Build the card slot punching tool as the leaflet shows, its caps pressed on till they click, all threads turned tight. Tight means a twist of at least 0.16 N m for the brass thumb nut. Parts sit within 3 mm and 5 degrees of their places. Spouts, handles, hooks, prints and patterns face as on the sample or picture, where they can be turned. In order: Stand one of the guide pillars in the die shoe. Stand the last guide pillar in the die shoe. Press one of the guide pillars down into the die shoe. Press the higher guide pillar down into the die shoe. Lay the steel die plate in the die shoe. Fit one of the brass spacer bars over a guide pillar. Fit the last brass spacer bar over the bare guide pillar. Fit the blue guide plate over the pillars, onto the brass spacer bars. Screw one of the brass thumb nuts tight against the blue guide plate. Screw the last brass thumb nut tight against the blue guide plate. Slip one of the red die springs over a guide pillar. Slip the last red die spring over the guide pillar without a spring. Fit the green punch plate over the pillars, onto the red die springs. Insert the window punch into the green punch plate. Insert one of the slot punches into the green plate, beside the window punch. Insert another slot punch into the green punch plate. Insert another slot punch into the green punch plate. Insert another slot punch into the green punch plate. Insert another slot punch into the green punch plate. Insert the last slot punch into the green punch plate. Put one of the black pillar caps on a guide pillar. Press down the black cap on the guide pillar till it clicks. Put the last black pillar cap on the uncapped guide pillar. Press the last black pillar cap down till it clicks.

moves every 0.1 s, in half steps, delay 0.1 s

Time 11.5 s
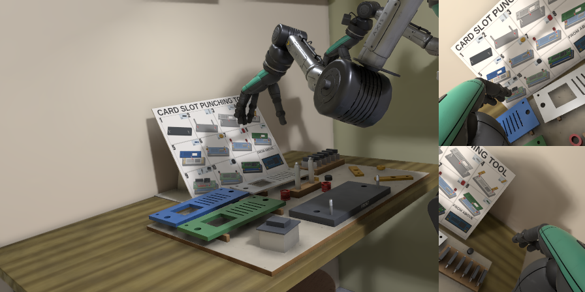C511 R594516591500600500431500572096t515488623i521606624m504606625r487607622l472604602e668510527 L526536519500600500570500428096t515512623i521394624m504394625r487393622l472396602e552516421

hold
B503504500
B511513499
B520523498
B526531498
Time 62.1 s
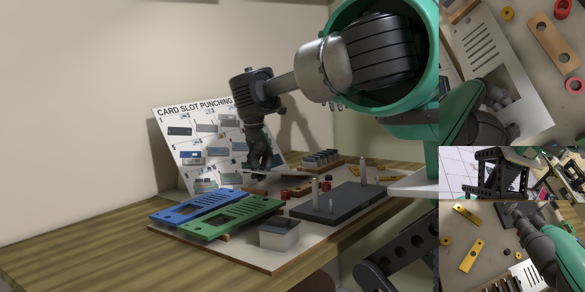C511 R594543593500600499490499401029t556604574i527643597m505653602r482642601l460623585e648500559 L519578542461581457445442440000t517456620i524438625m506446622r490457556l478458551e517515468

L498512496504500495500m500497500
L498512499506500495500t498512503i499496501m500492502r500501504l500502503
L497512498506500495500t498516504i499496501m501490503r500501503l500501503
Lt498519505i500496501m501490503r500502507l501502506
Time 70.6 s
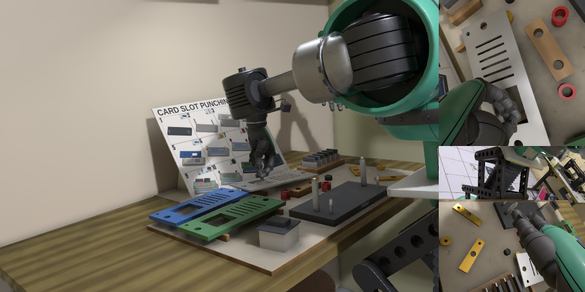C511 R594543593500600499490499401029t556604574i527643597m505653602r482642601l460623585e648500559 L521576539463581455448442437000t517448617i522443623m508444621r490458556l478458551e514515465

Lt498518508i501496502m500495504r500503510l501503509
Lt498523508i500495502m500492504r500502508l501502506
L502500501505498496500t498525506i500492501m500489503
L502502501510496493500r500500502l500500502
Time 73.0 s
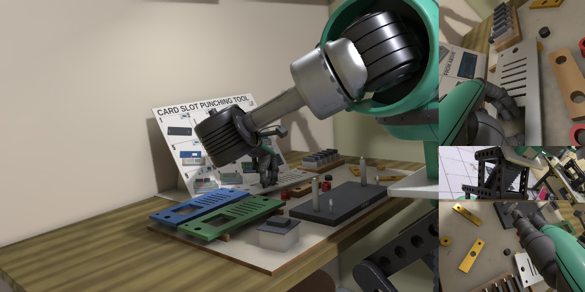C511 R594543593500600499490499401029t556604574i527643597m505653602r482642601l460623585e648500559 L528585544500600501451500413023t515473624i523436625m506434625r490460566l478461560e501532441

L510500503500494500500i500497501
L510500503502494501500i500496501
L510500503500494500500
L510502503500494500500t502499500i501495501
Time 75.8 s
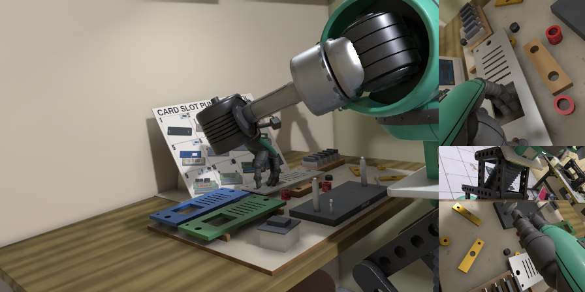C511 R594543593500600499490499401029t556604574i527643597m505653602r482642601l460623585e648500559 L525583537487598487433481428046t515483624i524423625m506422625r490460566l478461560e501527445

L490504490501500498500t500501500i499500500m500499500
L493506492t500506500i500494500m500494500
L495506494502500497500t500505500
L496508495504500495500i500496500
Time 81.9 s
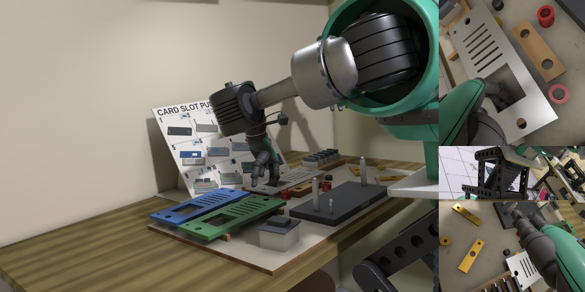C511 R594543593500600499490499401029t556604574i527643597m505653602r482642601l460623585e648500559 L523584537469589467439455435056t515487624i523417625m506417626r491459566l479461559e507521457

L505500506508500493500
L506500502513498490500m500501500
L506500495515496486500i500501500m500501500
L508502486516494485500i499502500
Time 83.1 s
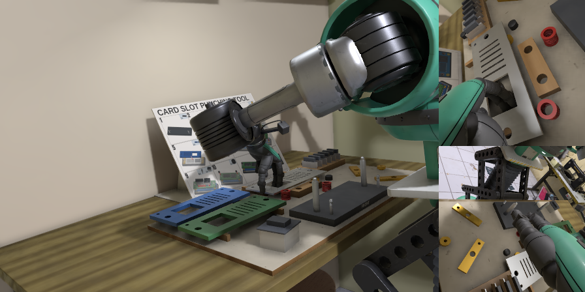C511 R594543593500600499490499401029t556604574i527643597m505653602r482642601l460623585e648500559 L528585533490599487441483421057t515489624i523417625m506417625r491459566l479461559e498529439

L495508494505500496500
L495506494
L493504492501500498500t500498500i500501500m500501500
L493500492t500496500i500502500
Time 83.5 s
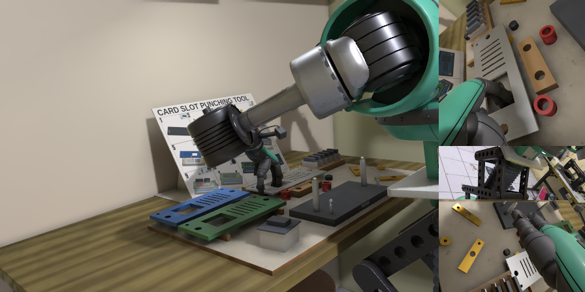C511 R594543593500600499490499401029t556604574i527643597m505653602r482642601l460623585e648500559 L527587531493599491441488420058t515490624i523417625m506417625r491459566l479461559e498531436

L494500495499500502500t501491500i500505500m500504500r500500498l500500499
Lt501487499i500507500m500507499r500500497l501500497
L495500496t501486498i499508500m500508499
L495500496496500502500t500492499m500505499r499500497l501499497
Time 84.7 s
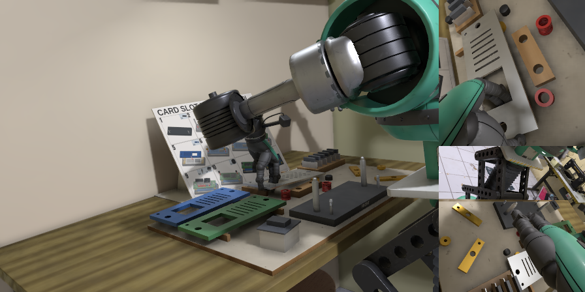C511 R594543594500600499490499401029t556604574i527643597m505653602r482642601l460623585e648500559 L525583530477593470445462425034t515474623i524425625m507425625r490459558l478459552e500524447

L500492500478500516500t501492498i499507499m499507498r500499499
L497494500478500516500t501496499i500502500m500504499
L497494498478500516500t500501500i500499500m500502499r500501501l500501501
L497492498478500516500i500498500m500502499
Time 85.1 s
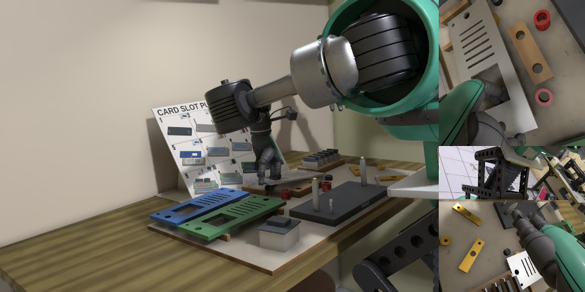C511 R594543594500600499490499401029t556604574i527643597m505653602r482642601l460623585e648500559 L525581531467584456450445433034t515473624i524427625m506422626r490458556l478458551e506520456

L497494498481500516500t500503500i500499500m500503499
L497496498487498510500t500503500i500499500m500504499
L496498495492498507500t500505500i500498500m500503499
hold
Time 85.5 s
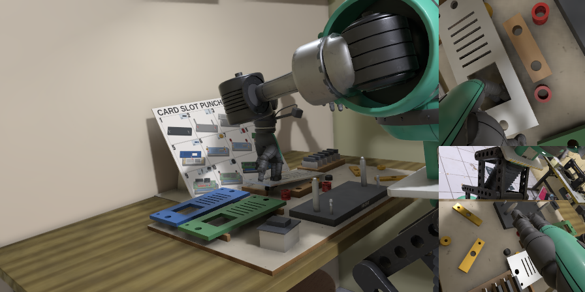C511 R595543594500600499490499401029t556604574i527643597m505653602r482642601l460623585e648500559 L525579531460574446456432441042t515475623i524422625m507416626r490459557l478459552e512517463

L496500495497500500500t500502500m500506499
Lm499507500
Lm499508500
Lt500503501i499501500m499504500r500500505l501501504
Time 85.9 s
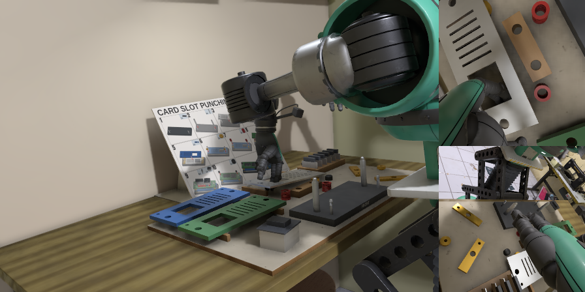C511 R594543594500600499490499401029t556604574i527643597m505653602r482642601l460623585e648500559 L525579531459572444457431442047t515479623i524418625m507415625r490459557l478459552e513517464

L498502496t500496500i499504500m499504499r500501508l501502507
L500506500t500494499r500500505l501501504
L503508502t501492499i500506500m500505499r500499500l501500500
L502506504t501494499r500500497
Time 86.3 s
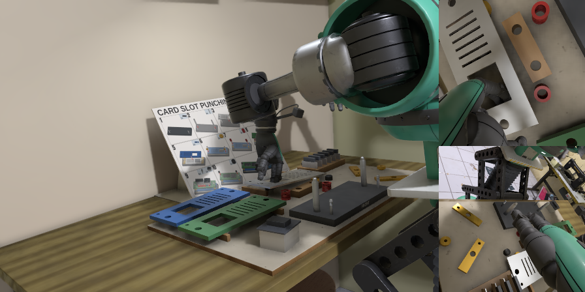C511 R594543593500600499490499401029t556604574i527643597m505653602r482642601l460623585e648500559 L525580531459572444457431442042t515475623i523419625m506417625r490460564l479461558e514518465

L502504504t500494499i500506500m500505500r500500497l500500498
L503502502t500493499i499507499m500506500r500500497l500499498
L503500502t500493499i499508499m499506500l500499498
L503498502t500494499i500508499m499506499r500499498l500499498
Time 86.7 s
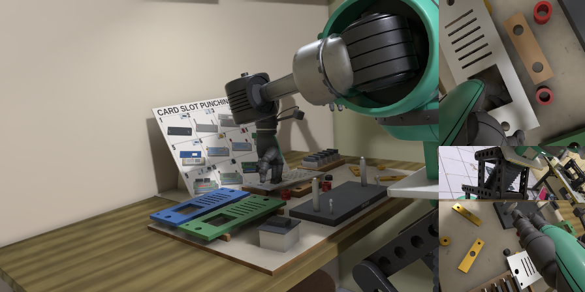C511 R594543593500600499490499401029t556604574i527643597m505653602r482642601l460623585e647500559 L525581532459572444457430442032t516469622i524423625m507421625r490459561l479460555e515518466

L503498502503500500500t501494498i500507499m500506499r500499498l500499498
L502498501504500498500m500505499
L502500501t501493498i499507499m500507499r499499498
L503500502t500494499i499507499l500500499
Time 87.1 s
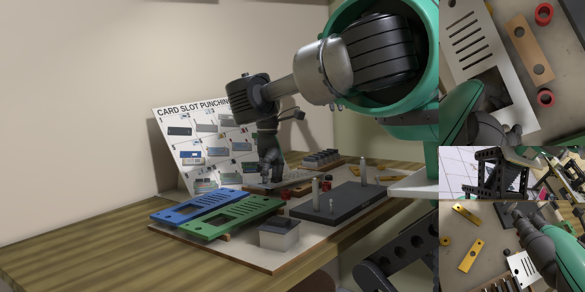C511 R594543593500600499490499401029t556604574i527643597m505653602r482642601l460623585e648500559 L526581532459573445457432441018t516461620i523429625m506427624r490458558l478459553e515518466

L503498502501500498500t500493499i499509499m500506499
L502494501504500498500t500493498i500509498m500505499
L500492500t501491497i499510498m500505499
L500490500501500498500t501489496i499512498m500506499r500499499
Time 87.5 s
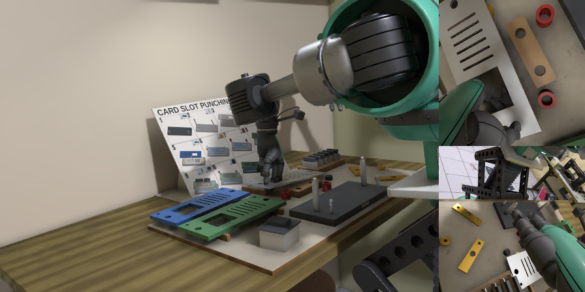C511 R594543593500600499490499401029t556604574i527643597m505653602r482642601l460623585e648500559 L526581533460574446456432441010t516457620i523431625m506432623r490458557l478459552e515518465

L500490500i499513497l500499499
hold
hold
L501492498500500500500t501489495m499506497
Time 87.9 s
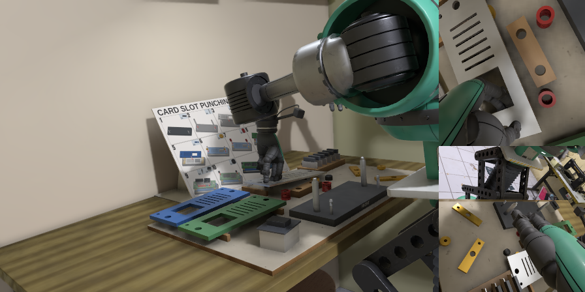C511 R594543594500600499490499401029t556604574i527643597m505653602r482642601l460623585e648500559 L526580533460574445457432441009t516456621i524431625m506433624r490457556l478458551e515518465

L501486498
L500480500499500502500
L500476500497500500500
L501474498497502500500
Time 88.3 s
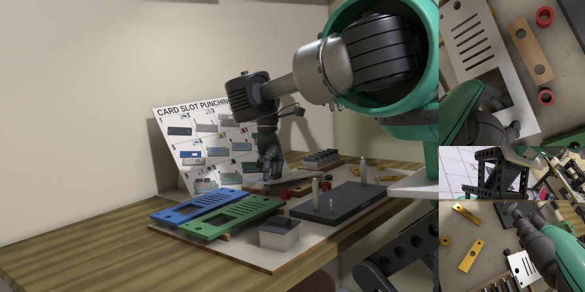C511 R594543593500600499490499401029t556604574i527643597m505653602r482642601l460623585e648500559 L526578533459572444458430442009t516456620i524431625m506433624r490457556l478458551e515517466

L501470498
L500470500t502490496
L500474500505498496500
hold
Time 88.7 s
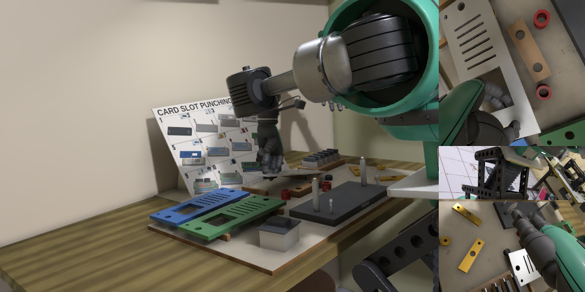C511 R594543594500600499490499401029t556604574i527643597m505653602r482642601l460623585e648500559 L526572532457570442459428444010t516456620i524430626m506432624r490457556l478458551e515514467

L502492501
L502496501
hold
L502496501505502496500i498516496m500508497
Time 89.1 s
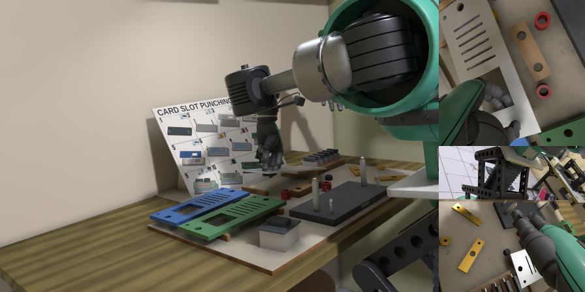C511 R594543593500600499490499401029t556604574i527643597m505653602r482642601l460623585e648500559 L526571532458570442459429443010t516456620i524430626m506432624r490457556l478458551e515514467

L500486500e493488500
L500472500
L500456500
L503446500t503491496
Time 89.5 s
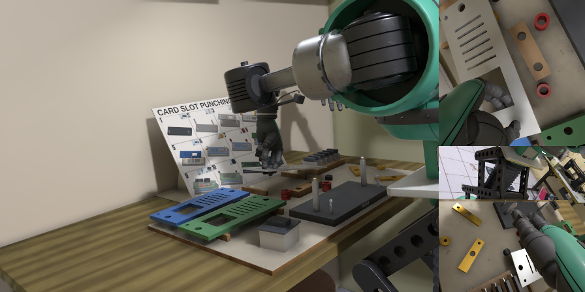C511 R594543594500600499490499401029t556604574i527643597m505653602r482642601l460623585e648500559 L526569532457570443458429443010t516456620i524429626m506432624r490457556l478458551e515512467

L502436501504502495500
L504432501504506495500
L507440498505514496500
L510450497505522496500
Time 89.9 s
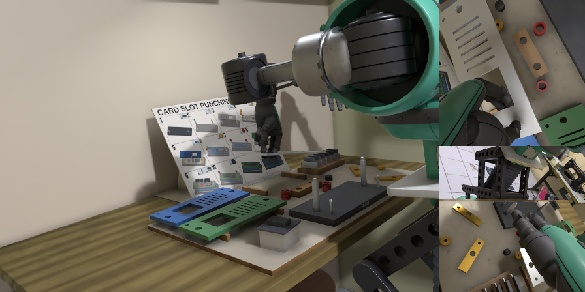C511 R594543594500600499490499401029t556604574i527643597m505653602r482642601l460623585e647500559 L526557532457571444456429444010t517456620i524430626m506432624r490457556l478458551e514507467

L512466497505528496500
L514478498505530496500
L512488497504530495500
L510492497504528495500
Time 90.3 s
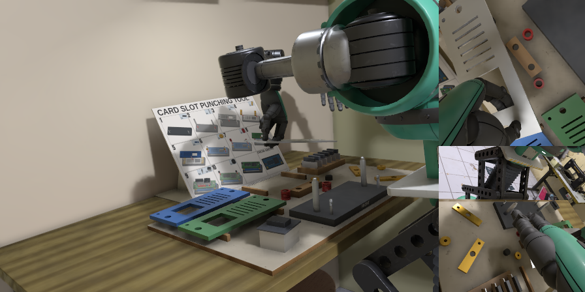C511 R594543593500600499490499401029t556604574i527643597m505653602r482642601l460623585e647500559 L528550532446572456445431454010t517456620i524430626m506432624r490457556l478458551e512504466

L511494498504528495500e492494497
L514496498504528495500
L517496498504532495500
L517496498505536494500
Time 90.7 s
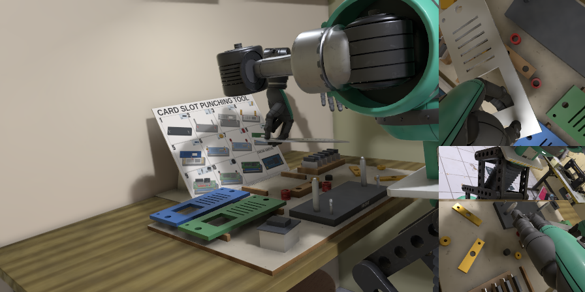C511 R594543593501600499490499401029t556604574i527643597m505653602r482642601l460623585e648500559 L530550532439572467437431465010t517456620i524430626m506432624r490457556l478458551e512503465

L518496499503538492500
L520496500503538492500
L522496501502536494500
L520496503500534493500
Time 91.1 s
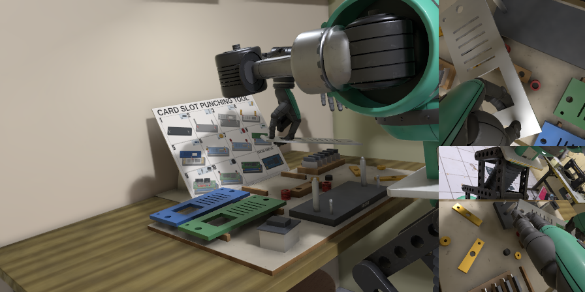C511 R594543593500600499490499401029t556604574i527643597m505653602r482642601l460623585e648500559 L533550533434574485429432483010t517456620i524430626m506432624r490457556l478458551e511504465

L519496502500530493500
L516496502500528493500
L518498503500528493500
L520498503500530493500e502494504
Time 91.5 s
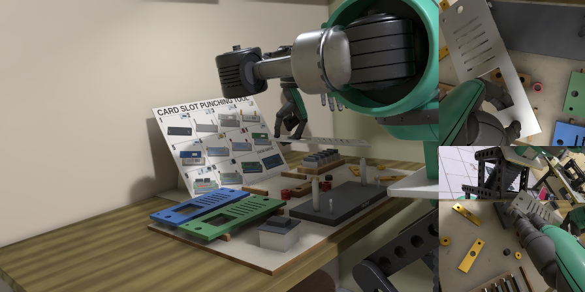C511 R594543593500600499490499401029t556604574i527643597m505653602r482642601l460623585e648500559 L537550534433575503426433502010t517456620i524430626m506432624r490457556l478458551e511504465

L523496502500534493500
L525494503500536493500
L528496503499538492500
L529496504498538493500
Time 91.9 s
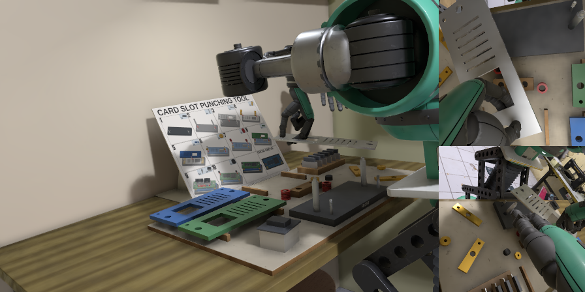C511 R594543593500600499490499401029t556604574i527643597m505653602r482642601l460623585e648500559 L542550536437575517427434518010t517456620i524430626m506432624r490457556l478458551e512503465

L530496503498536493500
L529496501498534493500
L524496501498530493500t503491497
L522496501496526495500
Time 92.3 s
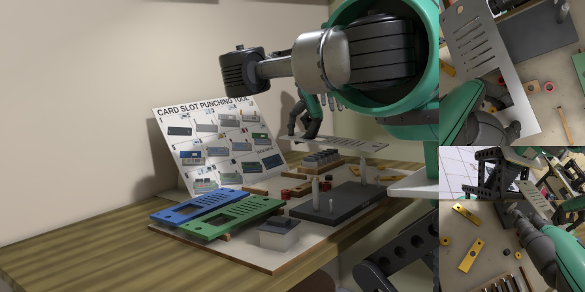C511 R594543593500600499490499401029t556604574i527643597m505653602r482642601l460623585e648500559 L548550537445577533433436537010t517456620i524430626m506432624r490457556l478458551e513504466

L524496501496528495500
L527496500496530495500
L530496500496534495500
L531496498496536495500
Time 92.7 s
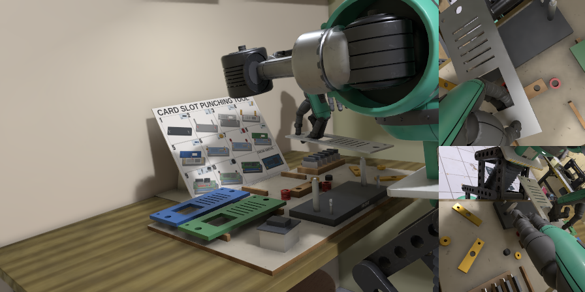C511 R594543593500600499490499401029t556604574i527643597m505653602r482642601l460623585e648500559 L554550539455577544444437553010t517456620i524430626m506433624r490457556l478458551e515504468

L532496497496538495500
L531496495495538494500e505484504
L531496495494536495500e506470505
L529496494495534496500e505476504
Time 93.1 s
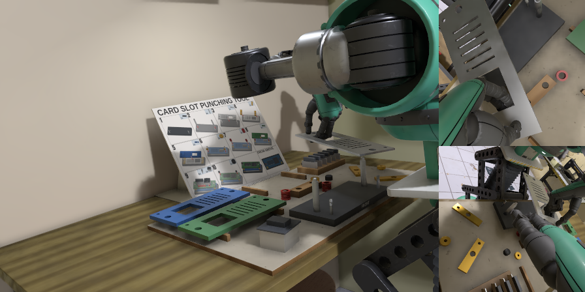C511 R594543593500600499490499401029t556604574i527643597m505653602r482642601l460623585e648500559 L560550539468578554457438566010t517456620i524430626m506433624r490457556l478458551e515504468

L528498493495530496500e506494505
L523496492494528498500
L523496492492528497500
L526496489492530497500e506486505
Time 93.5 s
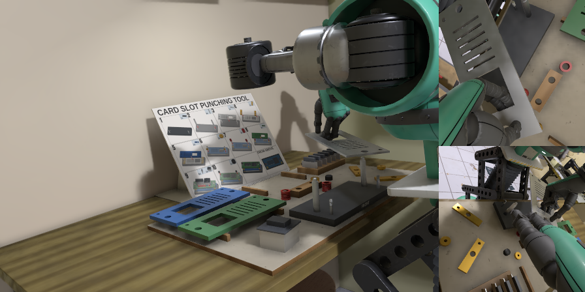C511 R594543593500600499490499401029t556604574i527643597m505653602r482642601l460623585e647500559 L567550538482579559474438574010t517456620i524430626m506433624r490457556l478458551e516501469

L527496487494534498500e505474504
L528496486494536498500
L529496484493538500500
L529496481493538500500
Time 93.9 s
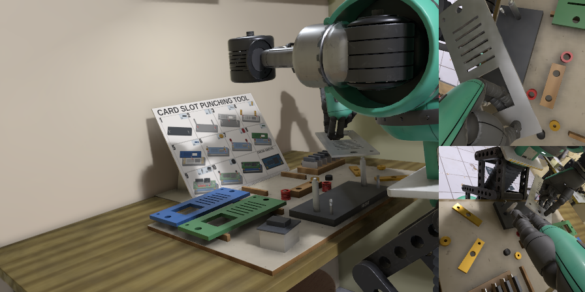C511 R594543593500600499490499401029t556604574i527643597m505653602r482642601l460623585e648500559 L573550536497580560492440580010t517456620i524430626m506433624r490457556l478458551e517498470

L524496481493536500500i497516495
L521496481493534500500
L519496482494530501500
L518498483494526501500
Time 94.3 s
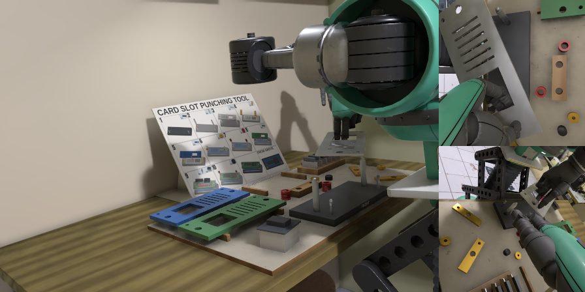C511 R594543593500600499490499401029t556604574i527643597m505653602r482642601l460623585e648500559 L579550532513581557514441580010t517456621i523430625m506433624r490457556l478458551e518498470

L518500483493528502500e504494501
L519504482493530502500e503496502
L519514482493530502500e503502502
L516526482493526502500
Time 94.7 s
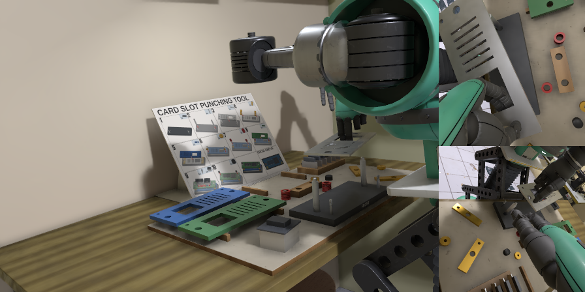C511 R594543593500600499490499401029t556604574i527643597m505653602r482642601l460623585e648500559 L583551529524581553531442575010t517456621i523431625m506433624r490457556l478458551e518498470

L512532487495520504500e504524501
L508540489495514504500
L506534492496508502500
L502522497
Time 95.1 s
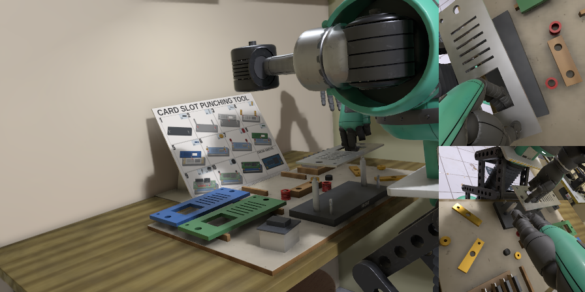C511 R594543593500600499490499401029t556604574i527643597m505653602r482642601l460623585e647500559 L587559526532582547543443570010t517457621i523431625m506433624r490457556l478458551e519504470

L498508499
hold
hold
hold
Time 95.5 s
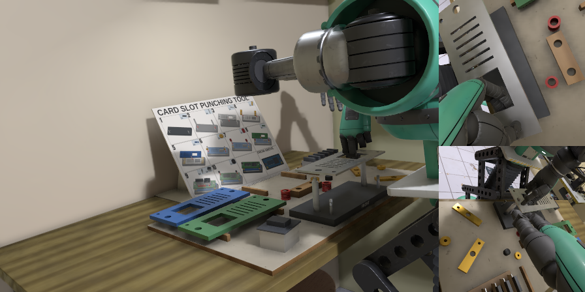C511 R594543593500600499490499401029t556604574i527643597m505653602r482642601l460623585e647500559 L587562526533582547543443570010t517457621i523431625m506433624r490457556l478458551e518505470

L500496497496500505500
hold
L500500497496502502500i499514496
L498502499497506500500
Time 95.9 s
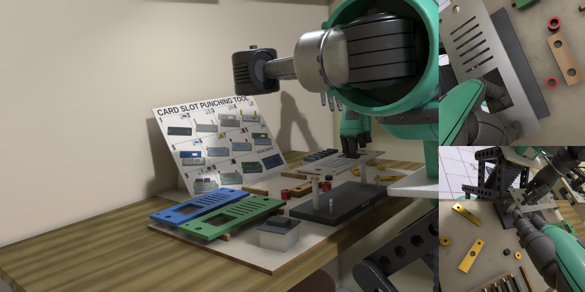C511 R594543593500600499490499401029t556604574i527643597m505653602r482642601l460623585e647500559 L587562526532582547544443570010t517457621i523431625m506433624r490457556l478458551e519505470

L498502499499506502500
L500502497499504502500
L500500497
hold
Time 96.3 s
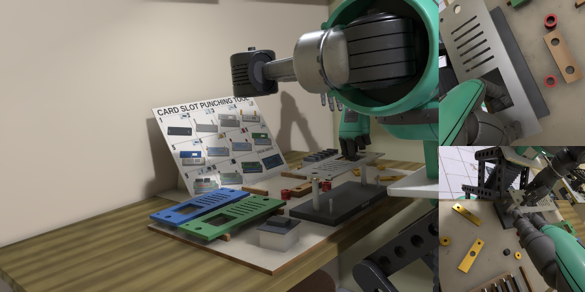C511 R594543593500600499490499401029t556604574i527643597m505653602r482642601l460623585e647500559 L586563526535581547545442567010t517457621i523431625m506433624r490457556l478458551e518505470

hold
hold
hold
L500494497
hold
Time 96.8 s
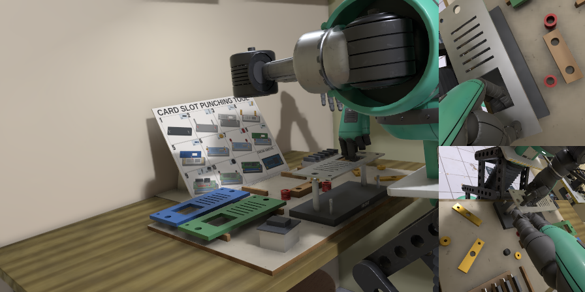C511 R594543593500600499490499401029t556604574i527643597m505653602r482642601l460623585e647500559 L586563526535581547545441567010t517457621i523431625m506433624r490457556l478458551e518506470

L500496497
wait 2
L498498499495500504500
L499498502494500505500
L499498502494500505500
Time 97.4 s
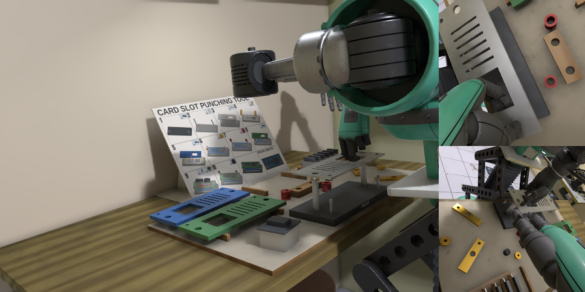C511 R594543593500600499490499401029t556604574i527643597m505653602r482642601l460623585e647500559 L586563526535581547546442568010t517456621i523431625m506433624r490457556l478458551e518506470

L499498502494500505500
L498504499
L500512497
L500516497
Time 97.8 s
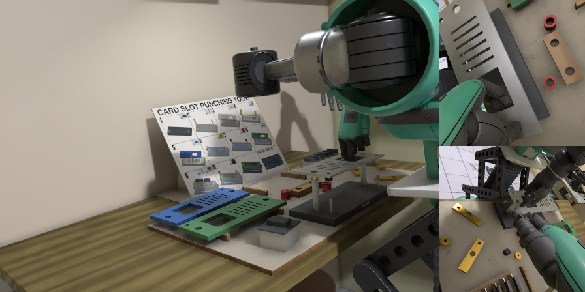C511 R594543593500600499490499401029t556604574i527643597m505653602r482642601l460623585e647500559 L586565526534583545546444568010t517457621i523431625m506433624r490457556l478458551e519506470

L498516499e501522498
L498510499e498526496
L498506496498500503500e496522495
L500500497499500502500e495510494
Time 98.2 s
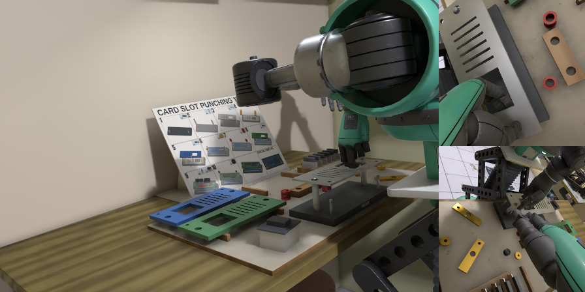C511 R594543593501600499490499401029t556604574i527643597m505653602r482642601l460623585e648500559 L586568526534582546546443568010t517457621i523431625m506433624r490457556l478458551e519510470

L500500497500500500500e495504494
Le495500496
hold
Lt502491497
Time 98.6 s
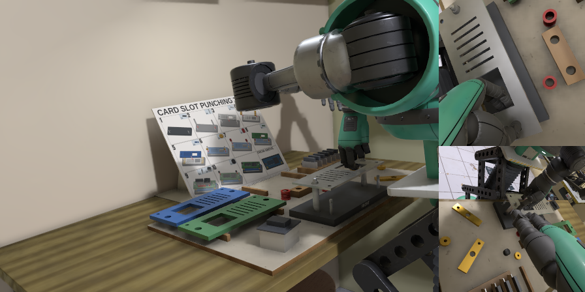C511 R594543593500600499490499401029t556604574i527643597m505653602r482642601l460623585e648500559 L586568526535581547545441567010t517457621i523431625m506433624r490457556l478458551e518512469

hold
L501498498
L502506497
L504516495
L502528497e501526496
